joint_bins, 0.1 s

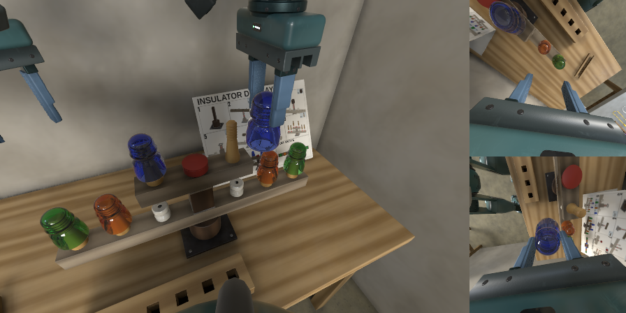R joints 124 21 -91 93 -58 100 -42, 395 -47 391, 1 0 -100, 90 44 0, 47. L joints 127 63 -93 107 116 -113 -78, 368 300 383, 0 0 -100, -80 60 0, 59. Torso joints 356. Base. Head 0 40. Camera 114 0 534, 77 0 -64, 0 -100 0

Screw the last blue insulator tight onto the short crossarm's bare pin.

124 112 129 99 121 134 99 86 128 128 128 128 128 128 128 136 128 128 128 128 128 128
